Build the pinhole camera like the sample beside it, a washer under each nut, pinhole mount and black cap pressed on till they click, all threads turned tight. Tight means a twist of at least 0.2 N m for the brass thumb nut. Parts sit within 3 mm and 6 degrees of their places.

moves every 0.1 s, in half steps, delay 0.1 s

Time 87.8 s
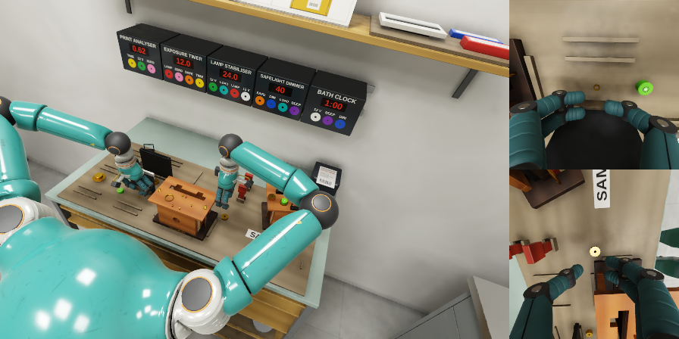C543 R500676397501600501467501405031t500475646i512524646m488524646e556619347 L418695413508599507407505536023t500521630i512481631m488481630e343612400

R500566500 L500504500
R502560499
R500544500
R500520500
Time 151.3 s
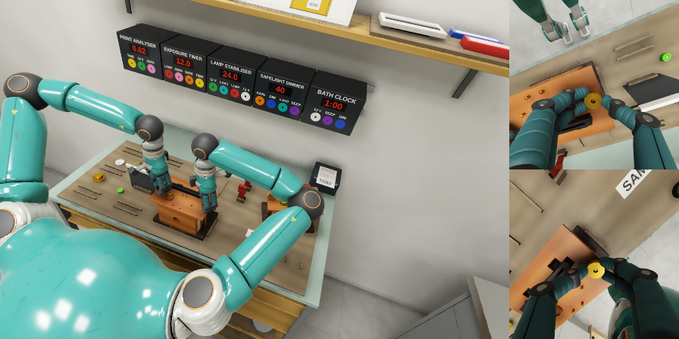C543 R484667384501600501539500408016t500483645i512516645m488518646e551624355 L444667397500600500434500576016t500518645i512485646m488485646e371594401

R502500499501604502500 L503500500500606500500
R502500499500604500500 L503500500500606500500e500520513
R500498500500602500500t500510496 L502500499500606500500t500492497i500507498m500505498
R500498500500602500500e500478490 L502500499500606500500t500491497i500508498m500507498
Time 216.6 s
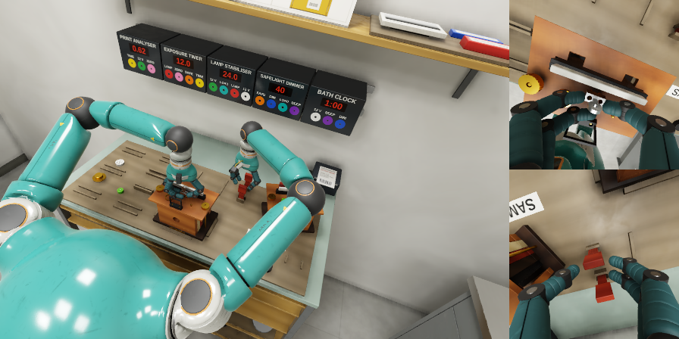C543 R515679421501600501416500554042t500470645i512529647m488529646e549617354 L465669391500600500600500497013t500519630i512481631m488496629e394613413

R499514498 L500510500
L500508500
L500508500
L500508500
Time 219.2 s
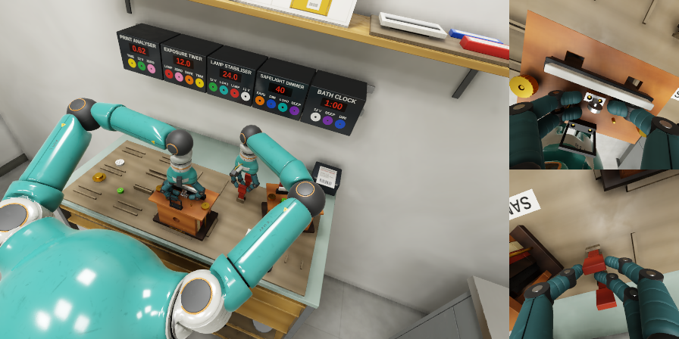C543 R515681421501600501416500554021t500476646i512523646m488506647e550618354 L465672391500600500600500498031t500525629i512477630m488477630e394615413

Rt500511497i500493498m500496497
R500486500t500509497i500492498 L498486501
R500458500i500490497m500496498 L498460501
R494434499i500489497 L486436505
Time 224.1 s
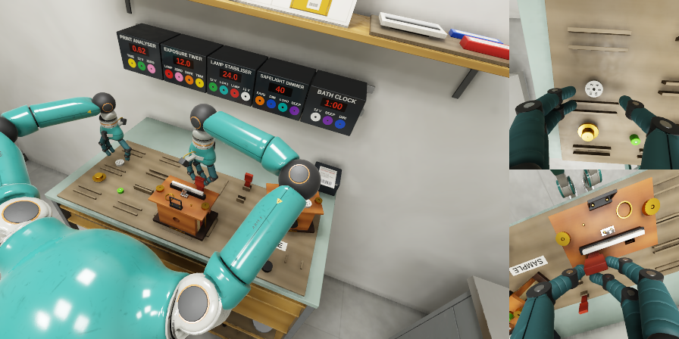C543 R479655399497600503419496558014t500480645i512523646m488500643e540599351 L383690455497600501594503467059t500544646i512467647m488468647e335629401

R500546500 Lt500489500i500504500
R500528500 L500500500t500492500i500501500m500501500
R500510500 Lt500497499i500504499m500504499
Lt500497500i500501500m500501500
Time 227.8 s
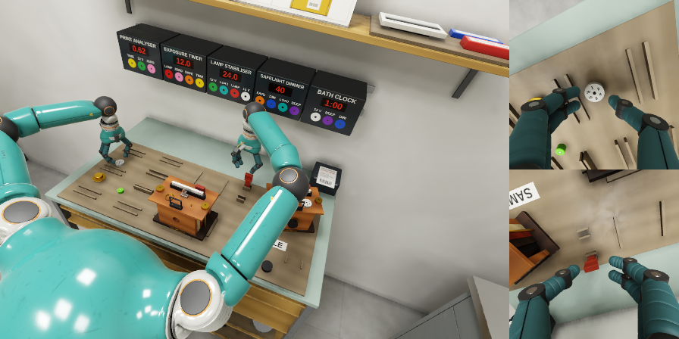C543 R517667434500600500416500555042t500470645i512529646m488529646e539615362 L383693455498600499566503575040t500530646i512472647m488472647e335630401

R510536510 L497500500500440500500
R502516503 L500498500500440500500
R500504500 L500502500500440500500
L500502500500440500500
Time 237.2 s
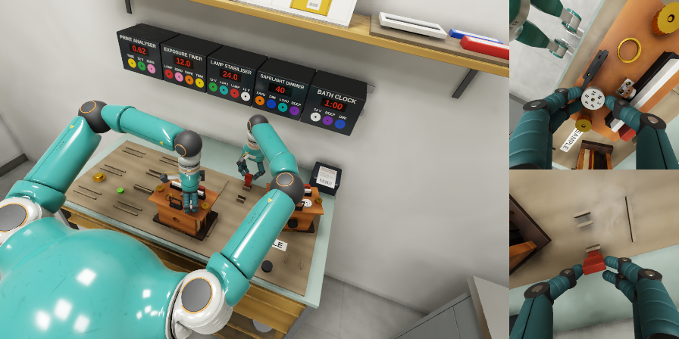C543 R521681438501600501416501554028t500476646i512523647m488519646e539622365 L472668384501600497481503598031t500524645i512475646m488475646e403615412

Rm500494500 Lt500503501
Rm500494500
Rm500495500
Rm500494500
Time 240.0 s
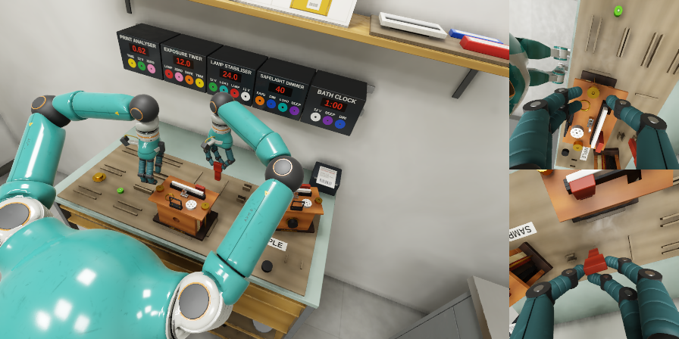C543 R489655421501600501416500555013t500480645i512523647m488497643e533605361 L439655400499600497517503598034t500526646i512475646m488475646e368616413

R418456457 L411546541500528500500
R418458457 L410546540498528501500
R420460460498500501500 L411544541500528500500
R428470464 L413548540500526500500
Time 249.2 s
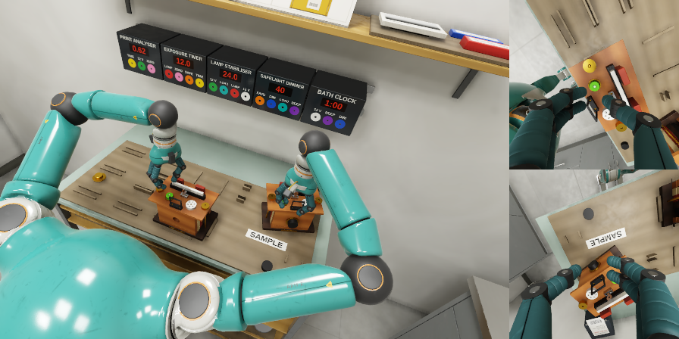C543 R550648373501600501418500557036t500473646i512526647m488526647e570614304 L454652392497600497577504564022t500520645i512482646m488481646e386611412

B499491483
B499483466
B499476453
B499472447
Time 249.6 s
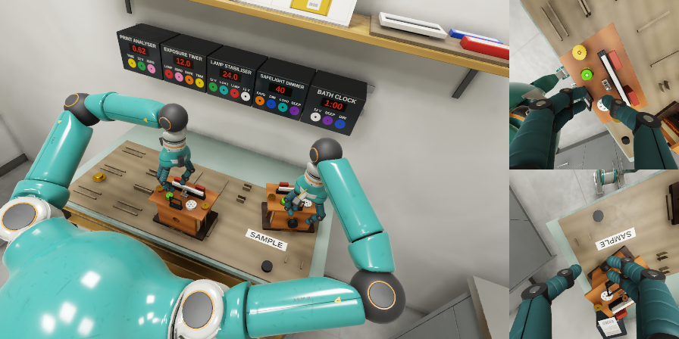C543 R558647363501600501422500563036t500473646i512526647m488526647e573614296 L464652388497600497581504559022t500520645i512482646m488481646e395611413

B499474449
B499480459
B499488476
hold
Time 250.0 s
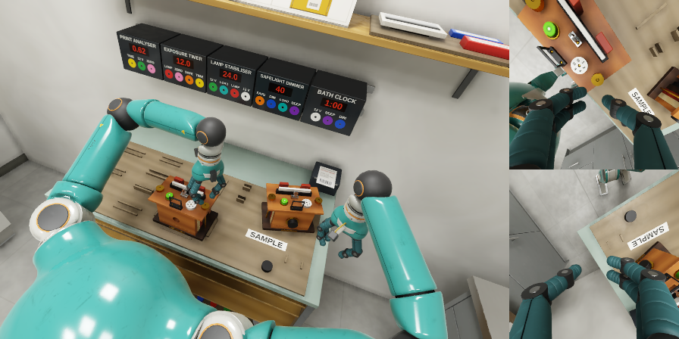C543 R576648340501600501432500573036t500473646i512526647m488526647e582614271 L486652379496600498588504547022t500520645i512482646m488481646e422611413

hold
hold
hold
hold
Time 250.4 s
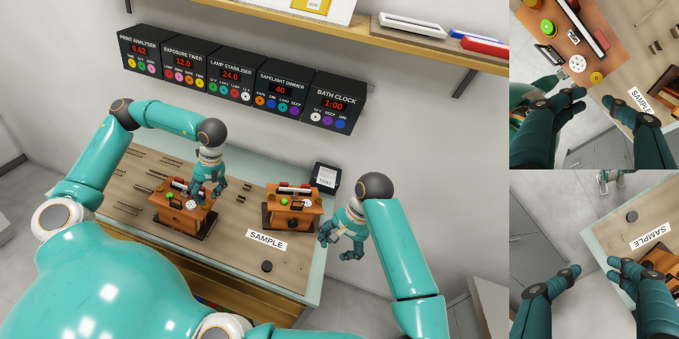C543 R576648340501600501432500573036t500473646i512526647m488526647e582614269 L486652379496600498588504547022t500520645i512482646m488481646e424611413

L522512489t500504500i500496500m500497500
L543524478t500511500i500489500m500490500
L565534467500502500500t500510500m500490500
L577540460
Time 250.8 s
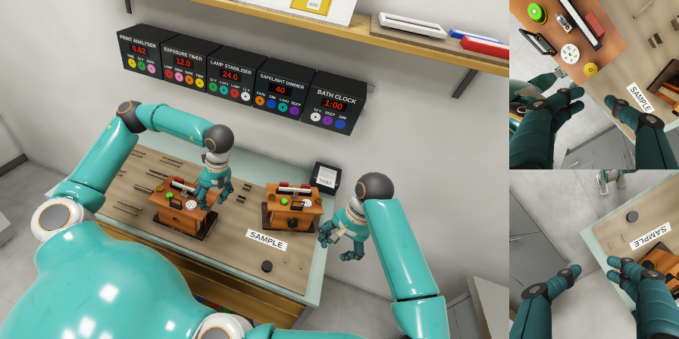C543 R576648340501600501432500573036t500473646i512526647m488526647e582614269 L492656375496600498588504547033t500526646i512476646m488476647e429611412

L582542456502502499500
L581544457
L582544459500502497500
L582544459
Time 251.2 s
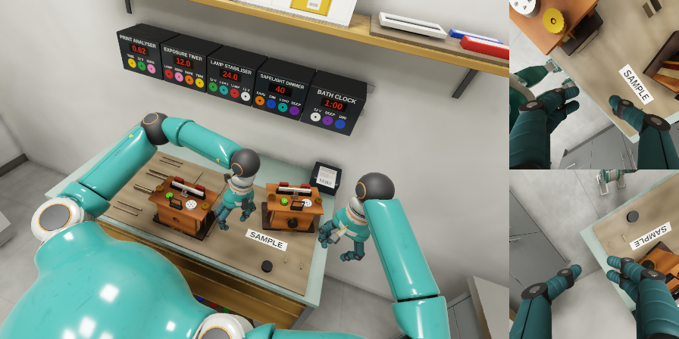C543 R576648340501600501432500573036t500473646i512526647m488526647e582614269 L510665366496600499589504545043t500530645i512471646m488471647e447615406

L582542456500502497500
L581542457
L579544459500502497500
L574548462
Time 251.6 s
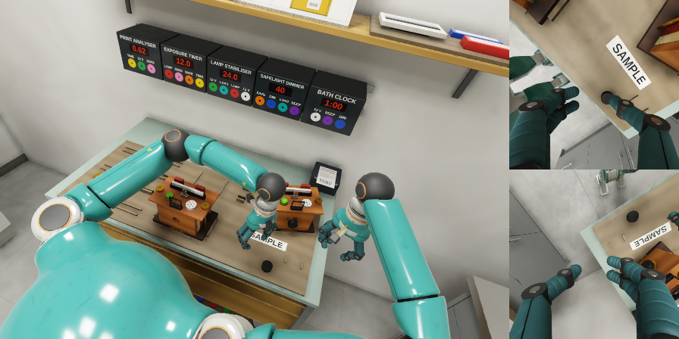C543 R576648340501600501432500573036t500473646i512526647m488526647e582614269 L528674357497600499590503544043t500530645i512471646m488471647e463620395

L557556470
L539560479500500497500
L520558490
L508548497
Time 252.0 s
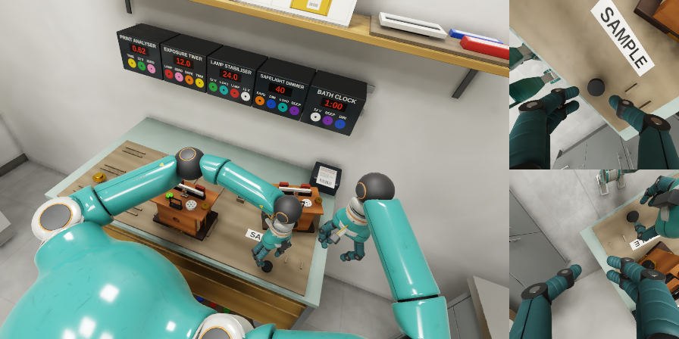C543 R576648340501600501432500573036t500473646i512526647m488526647e582614269 L539686352498600499590503544043t500530645i512471646m488471647e473627385

L500530500
hold
hold
hold
hold
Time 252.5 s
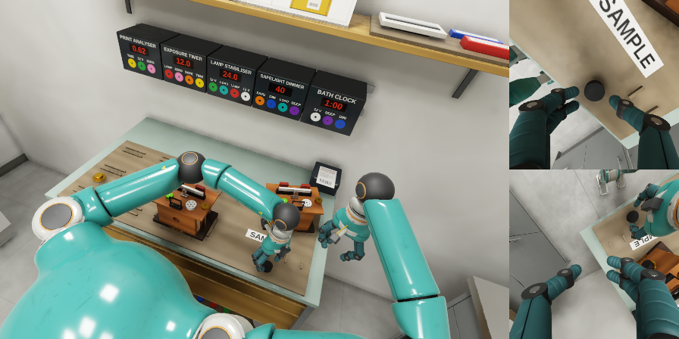C543 R576648340501600501432500573036t500473646i512526647m488526647e582614269 L539691351498600499590502544043t500530645i512471646m488471647e474631385

hold
L500500503
hold
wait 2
L502516499
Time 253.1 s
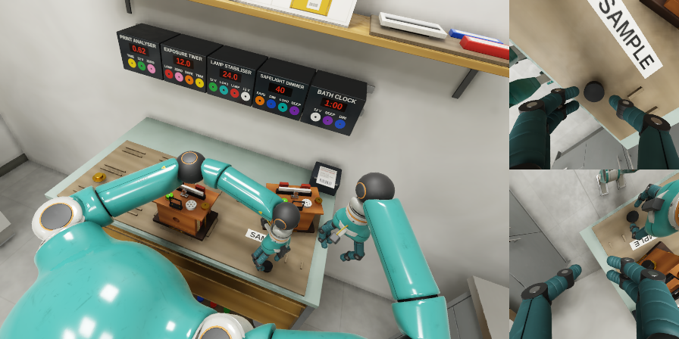C543 R576648340501600501432500573036t500473646i512526647m488526647e582614269 L539691352498600499590502544043t500530645i512471646m488471647e474630386

L502530499
L500532500
L500524500
L500514500
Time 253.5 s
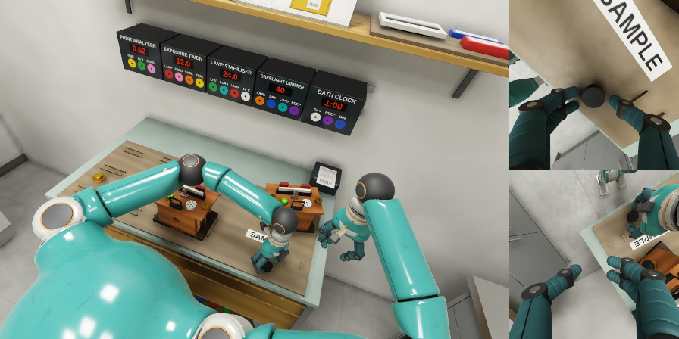C543 R576648340501600501432500573036t500473646i512526647m488526647e582614269 L539697352498600499590502544043t500530645i512471646m488471647e474633386

hold
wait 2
Lt500495500i500508500m500508500
Li500510500m500510500
Lt500495500i500504500m500505500
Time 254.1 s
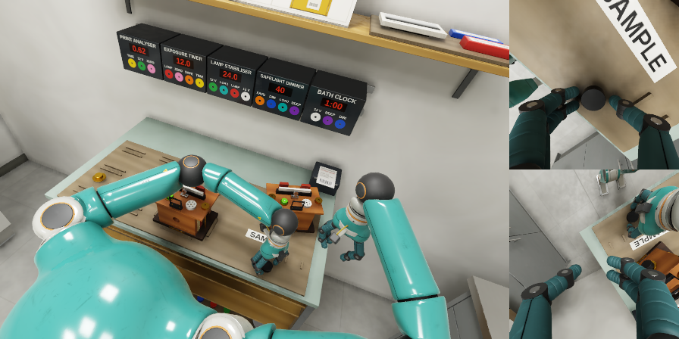C543 R576648340501600501432500573036t500473646i512526647m488526647e582614269 L539698352498600499590502544041t500530645i512472646m488472647e474634386

Lt500495500i500504500m500505500
Lt500498500i500501500m500501500
Lt500495498i500505499m500505498
Lt500491497i500507498m500508497
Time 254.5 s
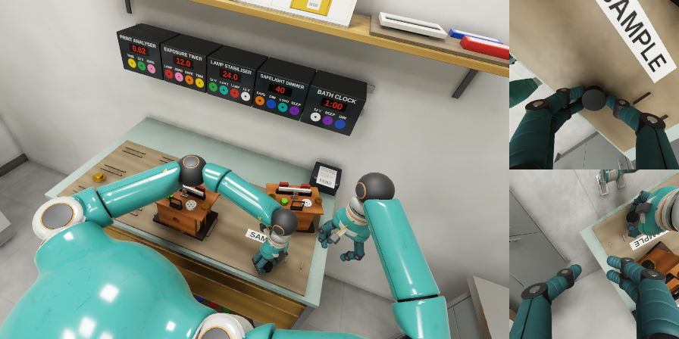C543 R576648340501600501432500573036t500473646i512526647m488526647e582614269 L539698352498600499590502544031t500525646i512477647m488478647e474634386

Lt500490496i500508497m500509497
L500484500t500489497i500508498
L500456500
L500432500t500490497
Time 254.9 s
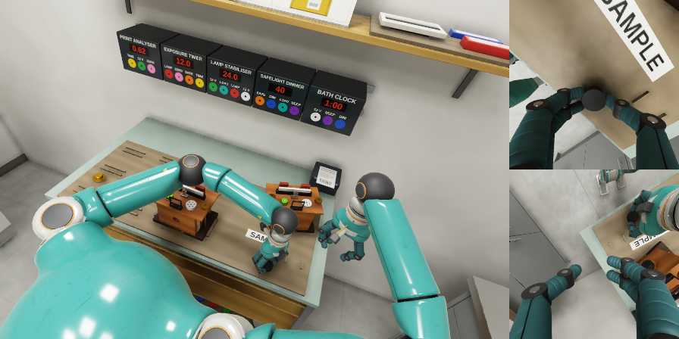C543 R576648340501600501432500573036t500473646i512526647m488526647e582614269 L539695352498600499590502544028t500524645i512479646m488479646e474633386

L500418500
L499412498
L499410498
L497410500
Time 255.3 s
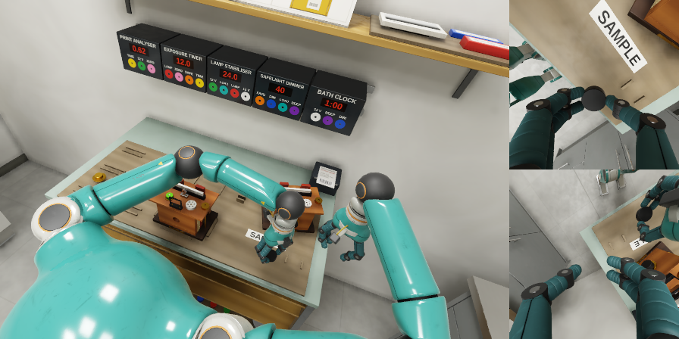C543 R576648340501600501432500573036t500473646i512526647m488526647e582614269 L539678352498600499590502544028t500524645i512479646m488479646e473625384

L494410502
L482414509
L463420517
L440436527
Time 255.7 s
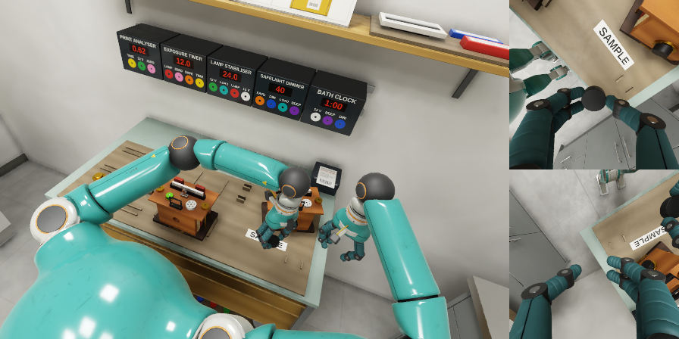C543 R576648340501600501432500573036t500473646i512526647m488526647e582614269 L536659353498600499590502544028t500524645i512479646m488479646e471615382

L419460538
L406482545
L402496546e417490569
L400500547e413496565
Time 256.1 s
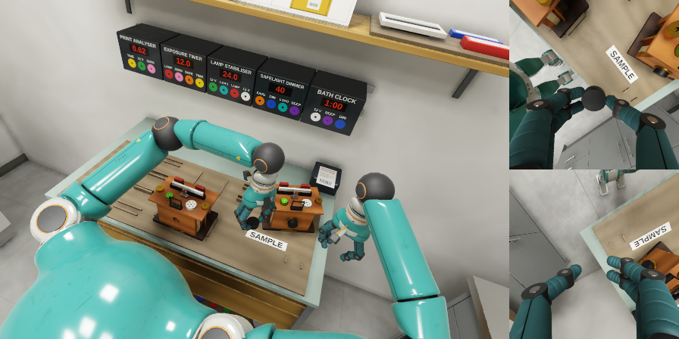C543 R576648340501600501432500573036t500473646i512526647m488526647e582614269 L519651361499600499590501544028t500524645i512479646m488479646e458610394

L399500545
L400502547
L400502547
L400500547
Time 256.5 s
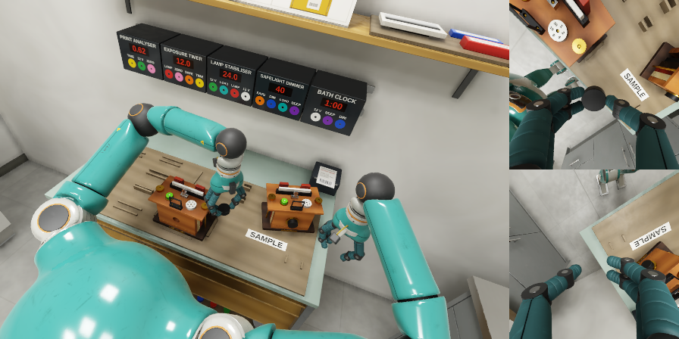C543 R576648340501600501432500573036t500473646i512526647m488526647e582614269 L497651371499600499590501544028t500524645i512479646m488479646e438610407

L400500547
L402500546
L402500546
L400500547e388512506
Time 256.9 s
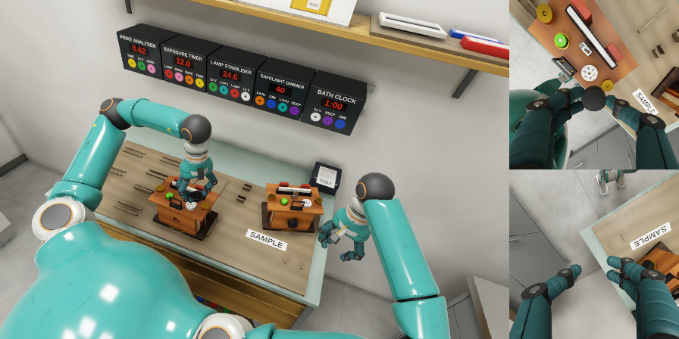C543 R576648340501600501432500573036t500473646i512526647m488526647e582614269 L475651381499600499590501544028t500524645i512479646m488479646e416613415

L400500547e383512497
L401500544e383512487
L401500544e385512476
L402500546e385514466
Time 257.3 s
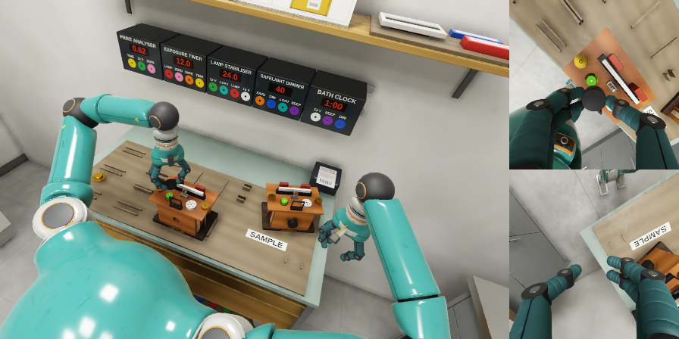C543 R576648340501600501432500573036t500473646i512526647m488526647e582613269 L454651391499600499590502544028t500524645i512479646m488479646e391615415

L400500547e388516456
L400500547e394508444
L402500546
L402502546
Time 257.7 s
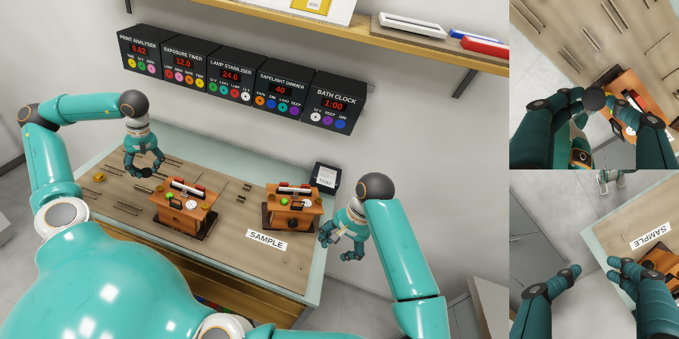C543 R576647340501600501432500573036t500473646i512526647m488526647e582614269 L432651401498600499590502544028t500524645i512479646m488479646e366618405

L400502547
L400500547
L400500547
L402500546
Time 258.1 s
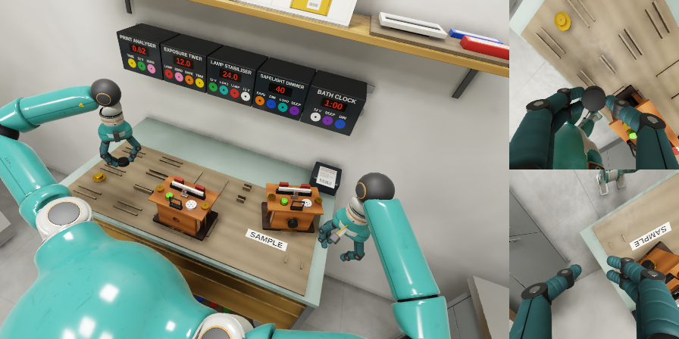C543 R576648340501600501432500573036t500473646i512526647m488526647e582614269 L410652410498600499590502544028t500524645i512479646m488479646e347619389

L402500546e462502439
L405504546e472502449
L408514544e477502455
L419530538e480502460
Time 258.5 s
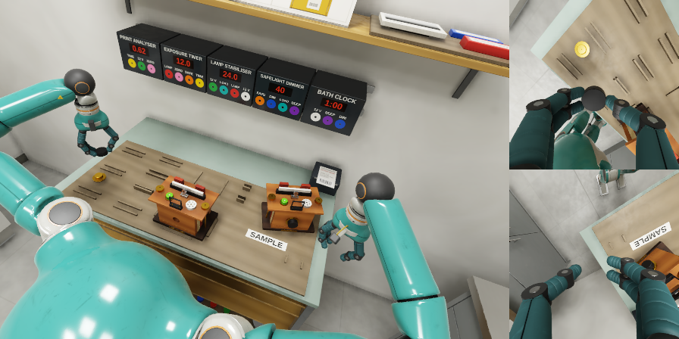C543 R576648340501600501432500573036t500473646i512526647m488526647e582614269 L389653420498600499590502544028t500524645i512479646m488479646e339619375

L436548531
L457562522
L477566512
L491568504
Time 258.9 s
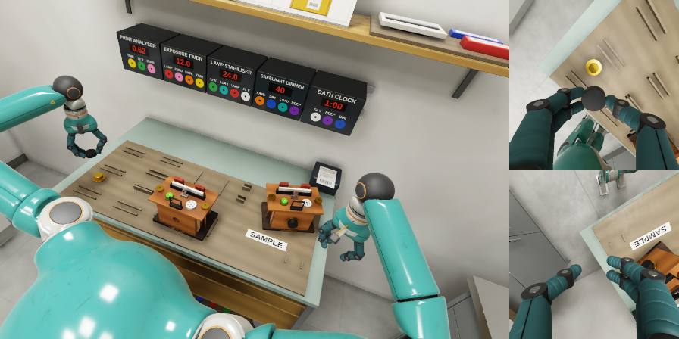C543 R576648340501600501432500573036t500473646i512526647m488526647e582614269 L377663426498600499590503544028t500524645i512479646m488479646e336619368

L497568500
L499568498e496504495
L500568500e497506500
L501564502
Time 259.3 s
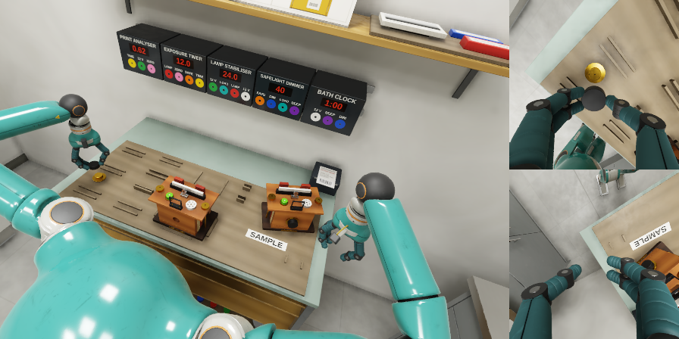C543 R576648340501600501432500573036t500473646i512526647m488526647e582613269 L376678426497600499590503544028t500524645i512479646m488479646e335619366

L500558500
L500542500
Li500509497m500507498
hold
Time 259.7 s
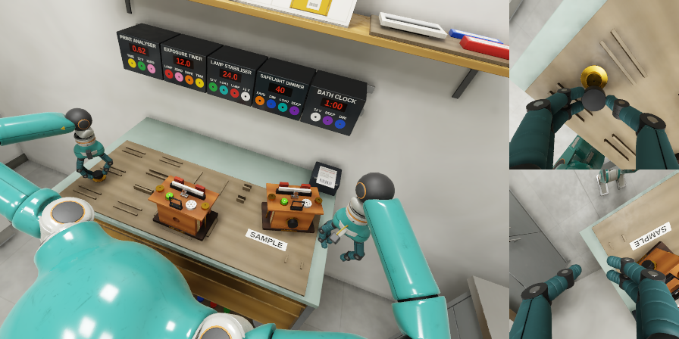C543 R576648340501600501432500573036t500473646i512526647m488526647e582613269 L376689426497600499590503544028t500524645i512479646m488479646e335619367

hold
L494504509
L489508518499500498500
L487510522
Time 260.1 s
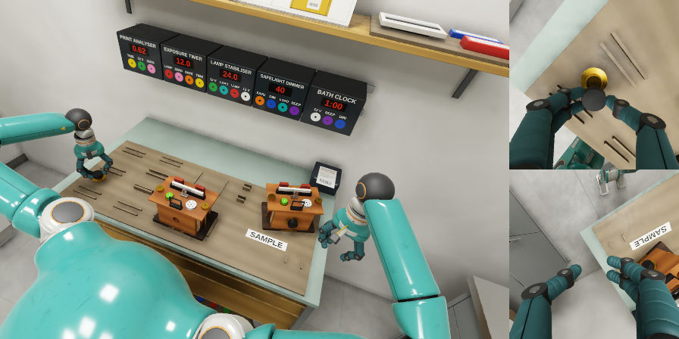C543 R576648340501600501432500573036t500473646i512526647m488526647e582613269 L375689428498600499590503544028t500524645i512479646m488479646e335619367

L488508521
L494506512
L498506504
L500504500
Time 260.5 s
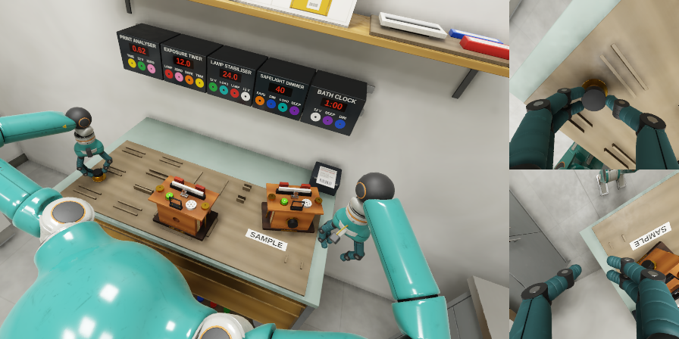C543 R576648340501600501432500573036t500473646i512526647m488526647e582613269 L373691431498600498590502544028t500524645i512479646m488479646e336619370

L500504500
L500506500
L500510500
L500512500
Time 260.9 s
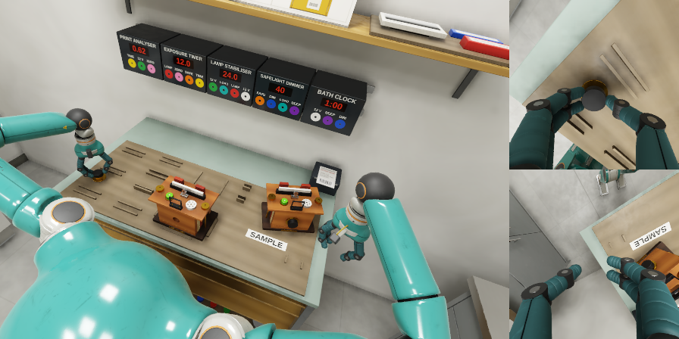C543 R576648340501600501432500573036t500473646i512526647m488526647e582613269 L373692431498600499590502544028t500524645i512479646m488479646e336619370

L500512500
L500508500
L500504500
hold
